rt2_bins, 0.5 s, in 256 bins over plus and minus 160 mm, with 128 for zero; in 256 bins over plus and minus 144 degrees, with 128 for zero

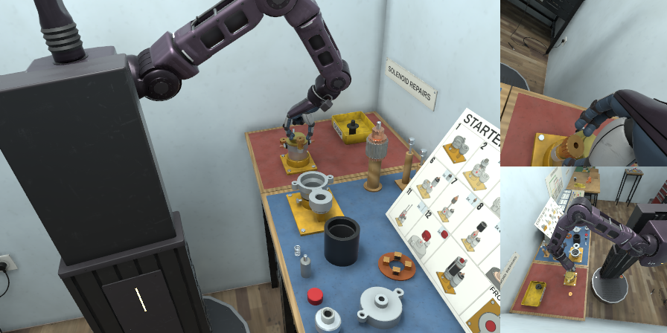R 75 -501 121, 0 -1 -100, 62 79 0, 34, tips 12 16 104, 20 63 106, 5 63 105, -8 34 54, -18 33 50. Base. Camera -776 -179 645, 81 -16 -56, -27 -96 -11

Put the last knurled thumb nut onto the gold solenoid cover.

0 128 128 135 128 128 183 147 128 128 128 128 128 128 128 128 128 128 128 128 128 128 128 128 128 128
